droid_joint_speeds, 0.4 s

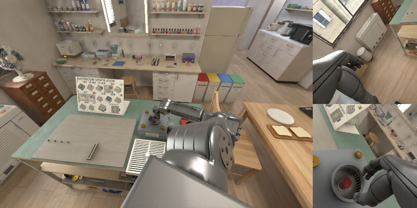R joints -38 52 27 101 33 -49 43, 346 -570 142, 1 0 -100, 78 -62 1, 36, tips 12 15 104, 20 63 105, 5 64 105, -9 34 55, -18 33 50. L joints -57 73 75 129 79 -75 23, 383 414 421, 0 0 -100, -100 0 0, 81, tips 13 10 103, 18 -89 104, 3 -90 105, -11 -90 102, -24 -88 86. Torso joints 880. Base. Head -62 42. Camera 90 -74 758, 34 -66 -67, -89 -46 0

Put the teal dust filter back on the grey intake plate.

[-0.72, -0.50, 0.45, 0.38, 0.51, 0.42, -1.03, 0.54, 0.000, 0.000, 0.000, 0.000, 0.000, 0.000, 0.000, 0.000, 0.000, 0.000, 0.000, 0.000, 0.000, 0.000, 0.000, 0.00, 0.00, 0.01, 0.00, 0.01, -0.01, 0.00, 0.00, 0.000, 0.000, 0.000, 0.000, 0.000, 0.000, 0.000, 0.000, 0.000, 0.000, 0.000, 0.000, 0.000, 0.000, 0.000, -0.003, 0.000, 0.000, 0.000, 0.00, 0.00]
